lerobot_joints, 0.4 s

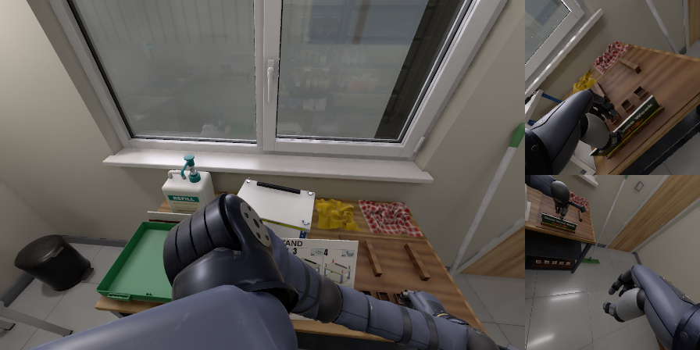R joints 109 100 -112 117 94 -52 -15, 420 -410 383, 0 0 -100, 87 50 0, 7, tips 15 31 125, 16 62 125, 6 44 75, -9 41 66, -21 39 59. L joints 31 -1 -39 63 -23 -90 91, 587 123 120, 2 6 -100, -56 -83 -6, 30, tips 15 -25 125, 21 -69 125, 4 -69 125, -12 -70 122, -28 -72 109. Torso joints 867. Base. Head 72 39. Camera 77 82 830, 24 74 -63, 95 -31 0
{"right_j1.pos": 108.6, "right_j2.pos": 99.7, "right_j3.pos": -111.8, "right_j4.pos": 117.5, "right_j5.pos": 94.3, "right_j6.pos": -52.4, "right_j7.pos": -14.7, "right_grip.pos": 7, "right_thumb_x.pos": 15.2, "right_thumb_y.pos": 31.4, "right_thumb_z.pos": 124.5, "right_index_x.pos": 15.6, "right_index_y.pos": 62.1, "right_index_z.pos": 125.3, "right_middle_x.pos": 6.4, "right_middle_y.pos": 44.0, "right_middle_z.pos": 74.7, "right_ring_x.pos": -9.5, "right_ring_y.pos": 40.5, "right_ring_z.pos": 65.8, "right_little_x.pos": -20.9, "right_little_y.pos": 38.9, "right_little_z.pos": 59.2, "left_j1.pos": 31.0, "left_j2.pos": -1.3, "left_j3.pos": -38.7, "left_j4.pos": 63.0, "left_j5.pos": -22.6, "left_j6.pos": -90.0, "left_j7.pos": 90.5, "left_grip.pos": 31, "left_thumb_x.pos": 15.2, "left_thumb_y.pos": -24.5, "left_thumb_z.pos": 124.5, "left_index_x.pos": 20.8, "left_index_y.pos": -69.3, "left_index_z.pos": 125.3, "left_middle_x.pos": 3.9, "left_middle_y.pos": -69.3, "left_middle_z.pos": 124.9, "left_ring_x.pos": -12.5, "left_ring_y.pos": -69.9, "left_ring_z.pos": 121.5, "left_little_x.pos": -27.6, "left_little_y.pos": -72.3, "left_little_z.pos": 109.4, "t1.pos": 867.4, "forward.pos": 0.0, "left.pos": 0.0, "turn_left.pos": 0.0, "pan.pos": 72.0, "tilt.pos": 39.0}

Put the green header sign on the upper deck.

{"right_j1.pos": 108.6, "right_j2.pos": 99.7, "right_j3.pos": -111.7, "right_j4.pos": 117.5, "right_j5.pos": 94.3, "right_j6.pos": -52.5, "right_j7.pos": -14.6, "right_grip.pos": 7, "right_thumb_x.pos": 15.4, "right_thumb_y.pos": 31.4, "right_thumb_z.pos": 124.5, "right_index_x.pos": 15.5, "right_index_y.pos": 62.0, "right_index_z.pos": 125.3, "right_middle_x.pos": 6.3, "right_middle_y.pos": 43.9, "right_middle_z.pos": 74.7, "right_ring_x.pos": -9.5, "right_ring_y.pos": 40.6, "right_ring_z.pos": 65.1, "right_little_x.pos": -20.6, "right_little_y.pos": 38.9, "right_little_z.pos": 59.3, "left_j1.pos": 31.1, "left_j2.pos": -1.6, "left_j3.pos": -39.5, "left_j4.pos": 59.2, "left_j5.pos": -22.3, "left_j6.pos": -87.0, "left_j7.pos": 92.6, "left_grip.pos": 31, "left_thumb_x.pos": 15.5, "left_thumb_y.pos": -24.1, "left_thumb_z.pos": 124.2, "left_index_x.pos": 20.7, "left_index_y.pos": -68.8, "left_index_z.pos": 125.4, "left_middle_x.pos": 4.0, "left_middle_y.pos": -69.5, "left_middle_z.pos": 124.9, "left_ring_x.pos": -12.5, "left_ring_y.pos": -69.5, "left_ring_z.pos": 121.4, "left_little_x.pos": -27.5, "left_little_y.pos": -72.1, "left_little_z.pos": 109.4, "t1.pos": 866.8, "forward.pos": 0.0, "left.pos": 0.0, "turn_left.pos": 0.0, "pan.pos": 71.9, "tilt.pos": 39.0}
